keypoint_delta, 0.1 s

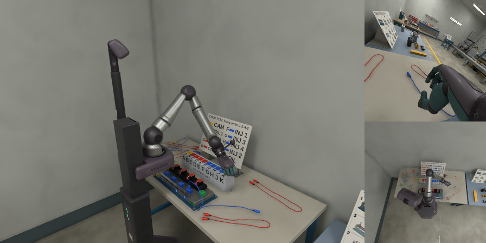R 272 751 1152, 29 94 -17, 18 -22 -96, 12, tips 17 28 107, 17 66 108, 6 43 74, -10 40 66, -22 39 60. Base. Camera 903, -1 32 95, 100 4 0

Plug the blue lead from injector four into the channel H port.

R505512487508498497502501505t500500500i500500500m500500500r500500499l500500500
